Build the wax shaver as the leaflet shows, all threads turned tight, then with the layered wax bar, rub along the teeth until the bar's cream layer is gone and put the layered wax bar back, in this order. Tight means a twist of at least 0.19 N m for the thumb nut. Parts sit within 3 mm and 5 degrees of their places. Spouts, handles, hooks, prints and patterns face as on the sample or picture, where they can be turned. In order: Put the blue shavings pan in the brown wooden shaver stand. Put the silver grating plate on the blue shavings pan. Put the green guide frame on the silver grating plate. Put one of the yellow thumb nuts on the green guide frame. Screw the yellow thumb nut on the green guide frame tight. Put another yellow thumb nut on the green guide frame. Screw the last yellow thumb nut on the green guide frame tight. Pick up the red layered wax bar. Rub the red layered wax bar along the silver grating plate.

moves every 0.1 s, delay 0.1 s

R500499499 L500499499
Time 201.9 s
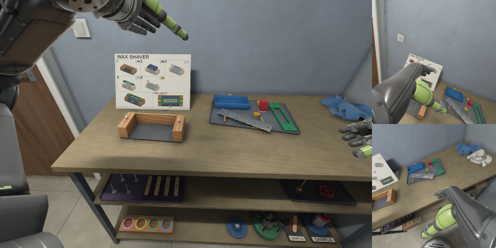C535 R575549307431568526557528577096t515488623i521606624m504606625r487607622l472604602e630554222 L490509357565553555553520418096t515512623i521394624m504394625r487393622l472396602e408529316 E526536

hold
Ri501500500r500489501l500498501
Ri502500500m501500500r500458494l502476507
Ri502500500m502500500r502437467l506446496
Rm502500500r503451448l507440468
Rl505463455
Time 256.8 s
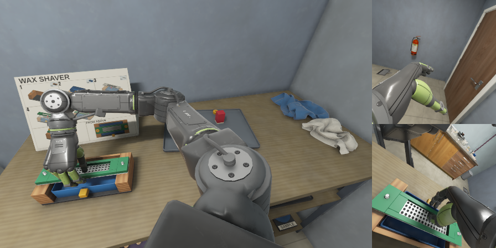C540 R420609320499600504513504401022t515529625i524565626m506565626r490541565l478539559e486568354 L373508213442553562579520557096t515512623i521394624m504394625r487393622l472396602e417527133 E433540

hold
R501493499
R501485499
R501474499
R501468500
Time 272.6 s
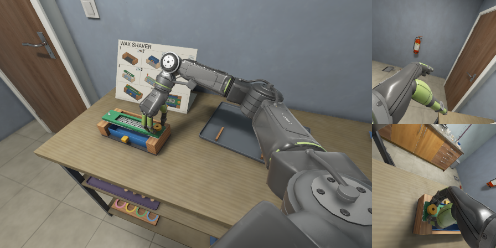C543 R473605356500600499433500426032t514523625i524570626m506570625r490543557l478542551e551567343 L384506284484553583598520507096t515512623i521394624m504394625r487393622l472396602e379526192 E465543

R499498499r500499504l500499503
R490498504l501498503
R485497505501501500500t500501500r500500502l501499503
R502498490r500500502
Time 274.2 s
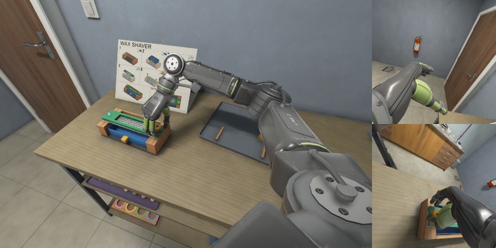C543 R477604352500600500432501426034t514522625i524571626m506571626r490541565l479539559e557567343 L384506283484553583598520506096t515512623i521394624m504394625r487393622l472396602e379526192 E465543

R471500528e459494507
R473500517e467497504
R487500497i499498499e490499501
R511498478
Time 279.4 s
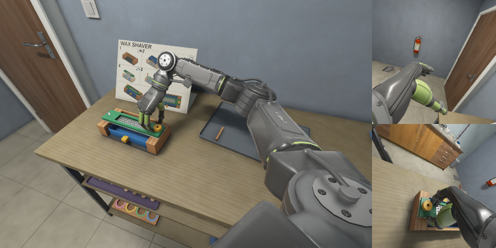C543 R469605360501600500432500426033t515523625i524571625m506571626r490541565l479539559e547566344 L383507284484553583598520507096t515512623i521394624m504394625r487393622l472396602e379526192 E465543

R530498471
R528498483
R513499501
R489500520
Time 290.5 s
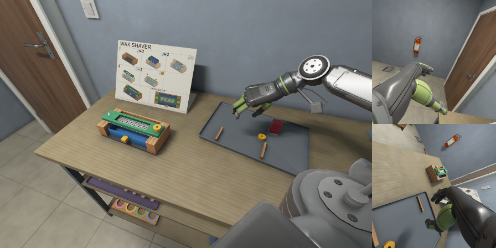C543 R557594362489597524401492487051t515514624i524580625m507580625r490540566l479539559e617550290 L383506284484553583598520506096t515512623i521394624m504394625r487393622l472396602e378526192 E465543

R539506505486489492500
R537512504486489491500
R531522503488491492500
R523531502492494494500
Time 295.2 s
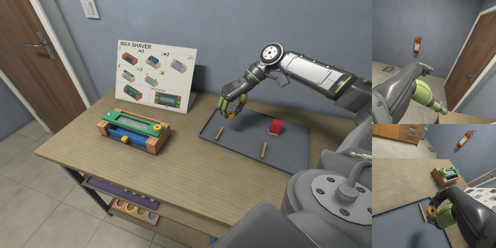C543 R534597367501600499401500483022t515525624i524563625m507562625r490542556l478542551e602554317 L383506284483553583598520507096t515512623i521394624m504394625r487393622l472396602e378526192 E465543

R448499504500505501500
R448499504500505500500t502517496m499491496e476504525
R448498505501505500500e473500525
R447498505501505501500t502517495i499492498e470501524
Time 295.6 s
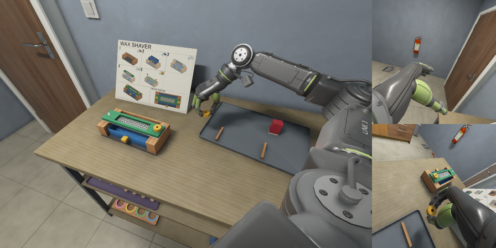C543 R511597370500600499400500491022t515526624i524563625m506561625r490543556l478542551e591556328 L384506284483553583598520507096t515512623i521394624m504394625r487393622l472396602e378526192 E465543

R448499505500505501500
R449499504500505500500
R449499504501505500500
R448499504501505501500
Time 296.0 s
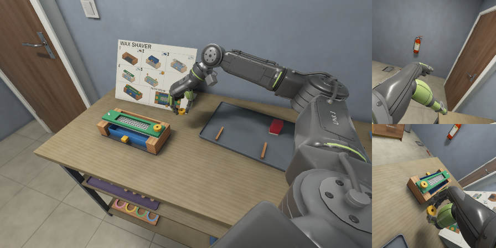C543 R491597372501600499400501497021t515526624i524563625m506561625r490543556l478542551e580557335 L383506284484553583598520507096t515512623i521394624m504394625r487393622l472396602e379526192 E465543

R448498505501505501500
R449498505501505500500
R448499504500505500500
R449499504500505500500e453497509
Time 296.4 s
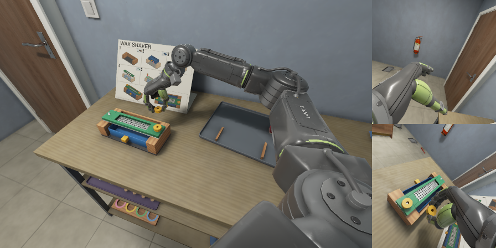C543 R468597374500600499400500505021t515526624i524563625m506561625r490543556l478542551e562557342 L384506284483553583598520507096t515512623i521394624m504394625r487393622l472396602e379526192 E465543

R449499505501505500500e454495505
R449498505501505501500e453495502
R449500504501505501500
R450499505501505500500
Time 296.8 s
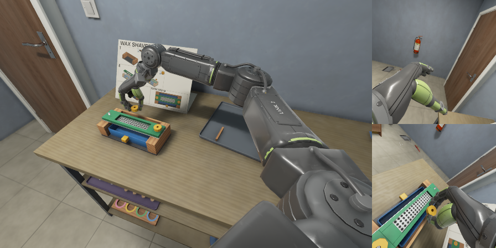C543 R446597376500600499401500512021t515526624i524563625m506561625r490543556l478542551e541556345 L384506283484553583598520507096t515512623i521394624m504394625r487393622l472396602e379526192 E465543

R450500504500505500500
R454502504501505500500
R460505504501504500500
R475508503
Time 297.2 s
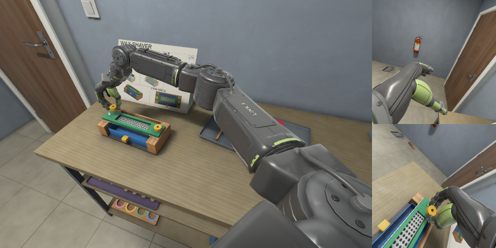C543 R424598378501600500402501519021t515526624i524563625m506561625r490543556l478542551e517555341 L384506283484553583598520507096t515512623i521394624m504394625r487393622l472396602e379526192 E465543

R488509501501501501500
R498506501t501514497m500492497
Rt501511498i498494498m500494498
R502499500
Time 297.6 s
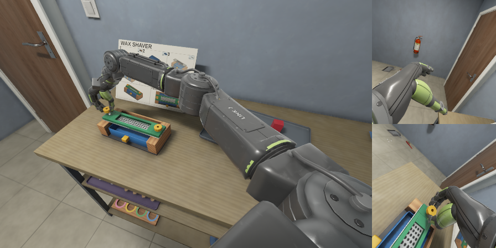C543 R419602379500600500402500521022t515525624i524563625m506561625r490543556l478542551e507556337 L384506283484553583598520507096t515512623i521394624m504394625r487393622l472396602e379526192 E465543

Rt501512497
hold
hold
hold
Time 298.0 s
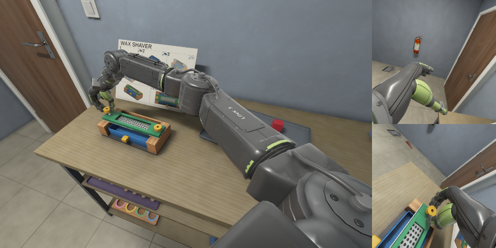C543 R419602379500600500402500521022t515525624i523563625m506561626r490543556l478542551e507556337 L384506283484553583598520507096t515512623i521394624m504394625r487393622l472396602e379526192 E465543

R503499500
R504499500
R504499499
hold
hold
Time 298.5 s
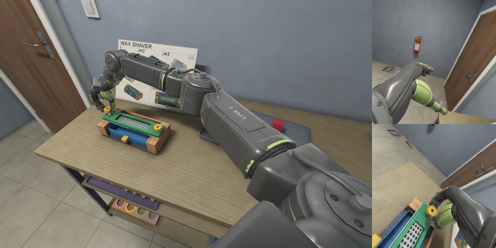C543 R419602379500600500402500521022t515525624i523563625m506561626r490543556l478542551e508556337 L384506283484553583598520507096t515512623i521394624m504394625r487393622l472396602e379526192 E465543

R500501500499501500500
R500504501
R500505500
R501504499
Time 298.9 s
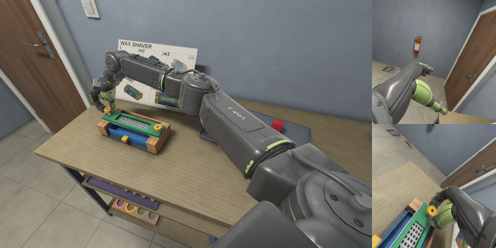C543 R419603379500600500402501522022t515525624i523563625m506561626r490543556l478542551e507557337 L384506283484553583598520507096t515512623i521394624m504394625r487393622l472396602e379526192 E465543

hold
R502500500
hold
hold
hold
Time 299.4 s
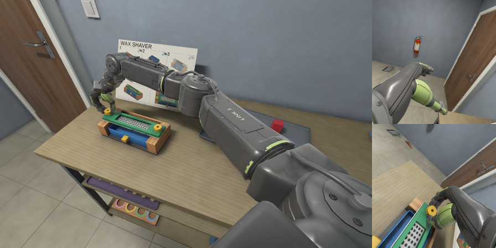C543 R419604379500600500402500522022t515525624i523563625m506561626r490543556l478542551e507557337 L384506283484553583598520507096t515512623i521394624m504394625r487393622l472396602e379526192 E465543

hold
R502500500
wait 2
Rt500506499i500497499m500497499
Rt500499500i500499500m500499500
Rt500498500i500502500m500502500
Rt500496500i500504500m500504500
R502500499t500495500i500507500m500510500r500499502l500499501
Rt500498500i500506500r501496503l501497503
Rt500501500m500505500r500499505l500499504
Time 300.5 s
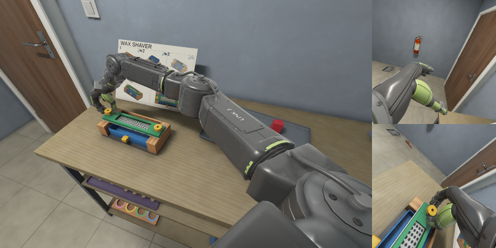C543 R419605379501600499402501522031t515521624i524567625m506567626r490543556l478542551e507558336 L384506283484553583598520507096t515512623i521394624m504394625r487393622l472396602e379526192 E465543

Rr500499503l500499503
R501498505t500502500r500501505l500500502
R501497515m500499499l500500503
R501498513r500501503
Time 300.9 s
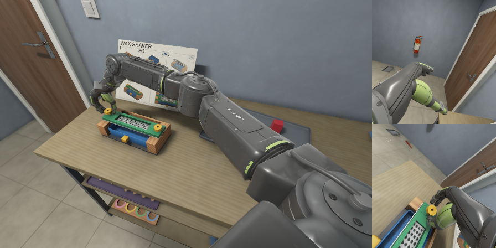C543 R419604380500600500402501522035t515522624i524571625m506572626r490541561l478539555e506557336 L384506283484553583598520507096t515512623i521394624m504394625r487393622l472396602e379526192 E465543

R498499494r500500502l501500502
R496498479l501500502
R497498473r500499501e521500510
R500499475t503503500r500499501l500500501e516498509
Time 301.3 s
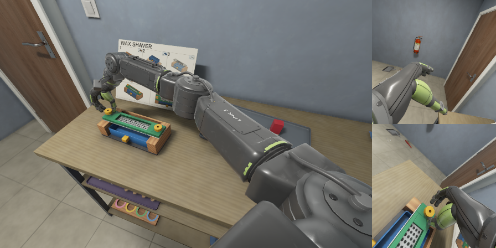C543 R418604380501600500402501522036t512520624i524571625m506571625r490541565l479540558e505557335 L384506283484553583598520507096t515512623i521394624m504394625r487393622l472396602e379526192 E465543

R508499486
R514499505t501501500
R514499527
R509500536
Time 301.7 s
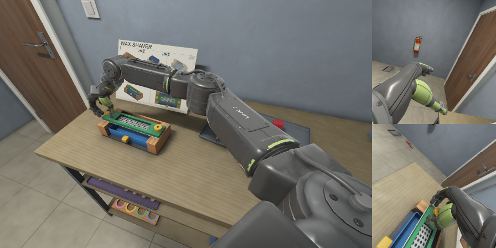C543 R420604374500600500402500522033t515523624i524571625m506571625r490540566l478540559e512557339 L384506283484553583598520507096t515512623i521394624m504394625r487393622l472396602e379526192 E465543

R500500525
R492499506
R490498487
R493498477
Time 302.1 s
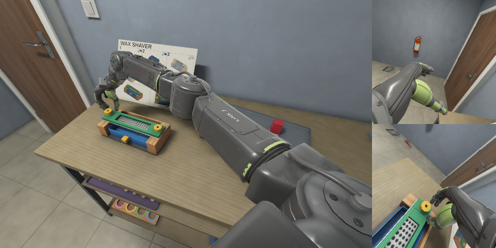C543 R420605384500600499402501522033t515523624i524571625m506571625r490540566l478540559e501556333 L384506283484553583598520507096t515512623i521394624m504394625r487393622l472396602e379526192 E465543

R497499473
R499499475
R506499485
R513500500
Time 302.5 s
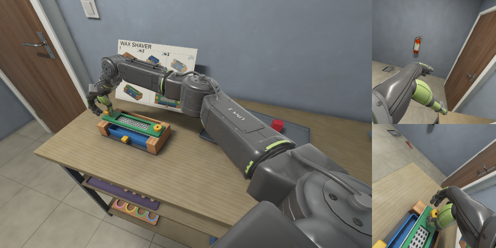C543 R417604374500600500402500522034t515522625i524571625m506571625r490540566l478540559e508558337 L384506283484553583598520506096t515512623i521394624m504394625r487393622l472396602e379526192 E465543

R514499523
R511499536
R502500527m500498500
R493500510
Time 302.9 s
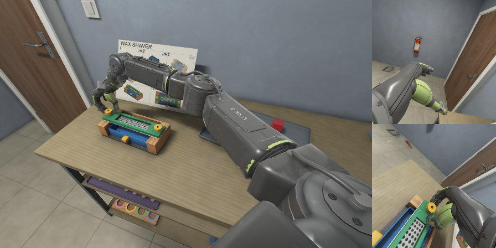C543 R421604382500600499402500522034t515523624i524573626m506571625r490540566l478540559e508558337 L384506283484553583598520507096t515512623i521394624m504394625r487393622l472396602e379526192 E465543

R490498490
R493498478
R496499474e520500510
R497499474
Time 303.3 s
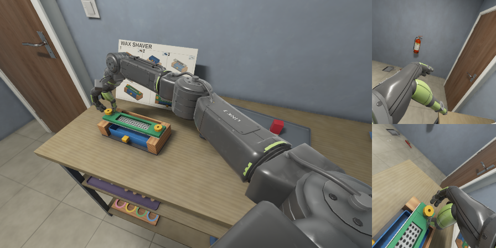C543 R418605379501600500402501522035t513521625i524571625m507571625r490540566l478540559e507557336 L384506283484553583598520507096t515512623i521394624m504394625r487393622l472396602e379526192 E465543

R504498482
R512499497
R515499519
R513499536
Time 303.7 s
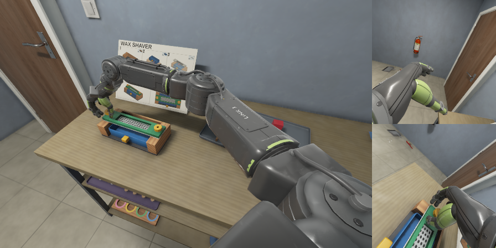C543 R419605374500600500402501522034t515523624i524571625m507571625r490540566l478540559e512557339 L384506283484553583598520507096t515512623i521394624m504394625r487393622l472396602e379526192 E465543

R504500531
R494501514
R490499493
R492497480
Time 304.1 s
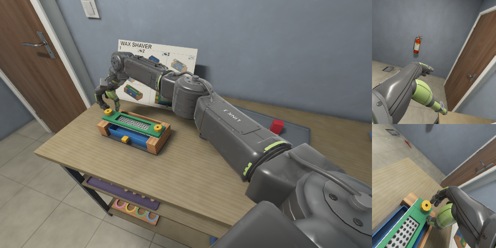C543 R420605384500600499402500522034t515523624i524571625m507571625r490540566l478540559e501557333 L384506283484553583598520507096t515512623i521394624m504394625r487393622l472396602e379526192 E465543

R496498474
R497499473t501501500
R503499480t502502500e516498508
R511499493
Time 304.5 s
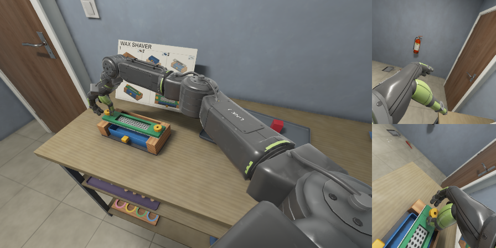C543 R417605375500600500402500522034t515522625i524571625m507571625r490540566l478540559e508558337 L384506283484553583598520506096t515512623i521394624m504394625r487393622l472396602e379526192 E465543

R514499515
R513499534
R506500533
R496500517
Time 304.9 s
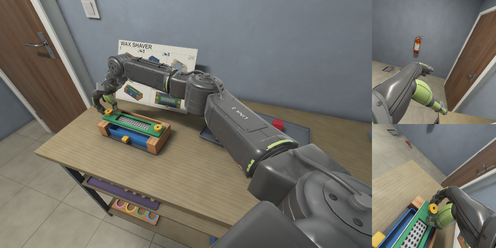C543 R421605380500600499402500522035t515523625i524573626m507572626r490540566l478540559e509557338 L384506283484553583598520507096t515512623i521394624m504394625r487393622l472396602e379526192 E465543

R490499497
R491498481
R495498474
R497499473t501501500
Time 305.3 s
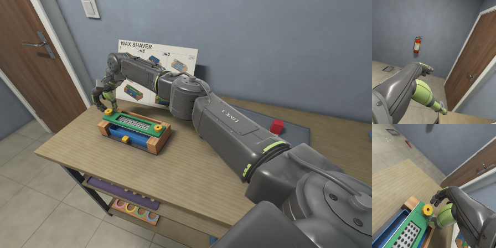C543 R418605381501600500402501522034t514522625i524571625m507571625r490540566l478540559e503557334 L384507283484553583598520507096t515512623i521394624m504394625r487393622l472396602e380526192 E465543

R501499479
R510499490e517497508
R514499510
R514499531
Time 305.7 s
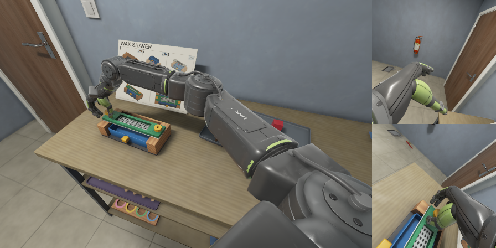C543 R419605373501600500402501522034t515523625i524571625m507571625r490540566l478540559e512557339 L384506283484553583598520507096t515512623i521394624m504394625r487393622l472396602e379526192 E465543

R508499534
R498500521
R490499501
R490498484
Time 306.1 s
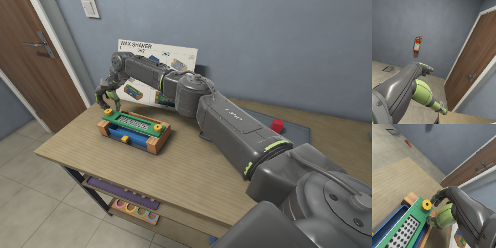C543 R421605384500600499402500522034t515523625i524571625m507571625r490540566l478540559e503557334 L384506283484553583598520507096t515512623i521394624m504394625r487393622l472396602e379526192 E465543

R494498476
R497499474
R500499477
R508499486t502502499
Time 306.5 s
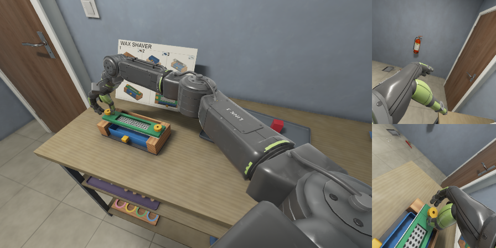C543 R417605376500600500402501522035t514521625i524571625m507571625r490540566l478540559e507557336 L384506283484553583598520506096t515512623i521394624m504394625r487393622l472396602e379526192 E465543

R514499505
R514499527
R509500536
R499501524
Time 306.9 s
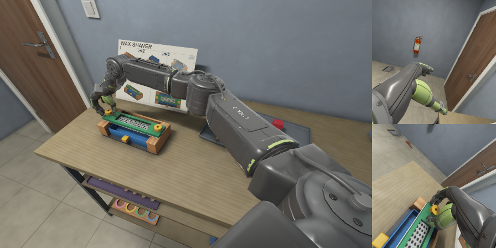C543 R421605378500600500402500522034t515523624i524571625m507573626r490540566l478540559e510558338 L384506283484553583598520507096t515512623i521394624m504394625r487393622l472396602e379526192 E465543

R492499505t500500501
R491498487
R494498477e515499510
R496499473
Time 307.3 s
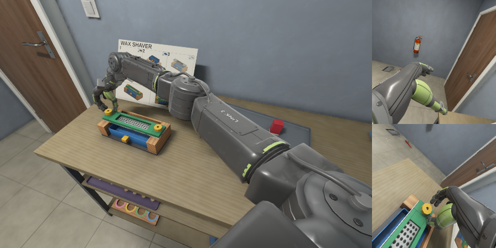C543 R419605382500600499402501522034t515523625i524571625m507571625r490540566l478540559e503557334 L384506283484553583598520507096t515512623i521394624m504394625r487393622l472396602e380526192 E465543

R498499475
R506498485t501502499
R513498501
R514499523
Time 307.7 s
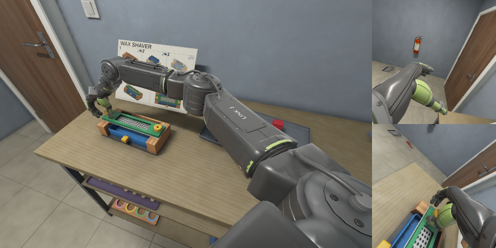C543 R418605373501600500402501522033t515523625i524571625m507571625r490540566l478540559e511557338 L384506283484553583598520507096t515512623i521394624m504394625r487393622l472396602e379526192 E465543

R511500536
R502500527
R493500509
R490498489
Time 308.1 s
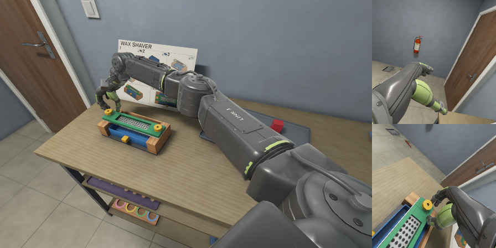C543 R421606384500600499402500522033t515523624i524571625m507571625r490540566l478540559e501557333 L384506283484553583598520507096t515512623i521394624m504394625r487393622l472396602e379526192 E465543

R493497477
R496498472
R498499474
R506499484t502502500
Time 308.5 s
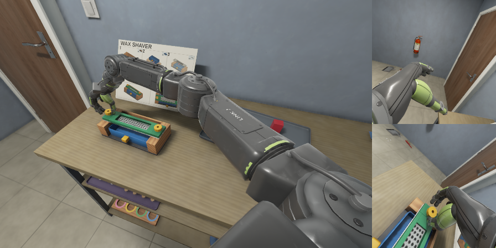C543 R418605377501600500402501522035t513521624i524571625m507571625r490540566l478540559e507557336 L384506283484553583598520507096t515512623i521394624m504394625r487393622l472396602e379526192 E465543

R512499501
R513499523
R511499536
R502500527
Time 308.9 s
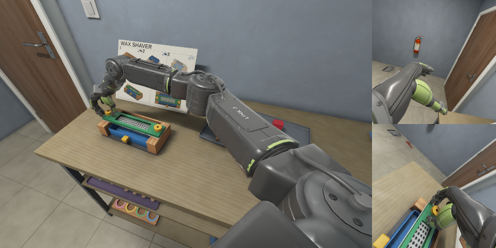C543 R421605378500600500402500522034t515523624i524571625m507572626r490540566l478540559e511558338 L384506283484553583598520507096t515512623i521394624m504394625r487393622l472396602e379526192 E465543

R493500509
R491498489
R494497477e518499510
R496499472
